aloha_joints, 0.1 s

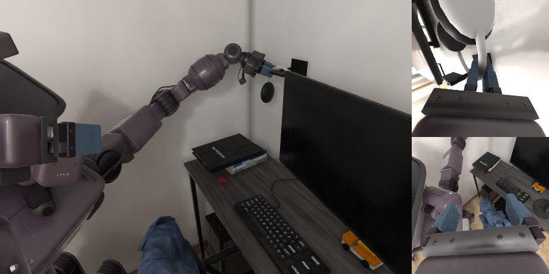R joints 127 51 -3 126 -68 88 29, 449 -61 1307, 6 89 -46, 100 -4 5, 94. L joints 46 103 22 55 114 -60 -57, 753 728 1196, 91 -12 -41, 29 88 38, 13. Torso joints 69. Camera 726 -316 1456, -22 85 -47, 97 21 -9
[0.806, 1.795, 0.383, 0.961, 1.993, -1.043, -0.989, 0.14, 2.209, 0.882, -0.055, 2.197, -1.195, 1.534, 0.510, 1.00, 0.069]

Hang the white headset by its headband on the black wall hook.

[0.808, 1.796, 0.380, 0.960, 1.996, -1.042, -0.989, 0.38, 2.209, 0.883, -0.055, 2.198, -1.195, 1.534, 0.510, 1.00, 0.069]
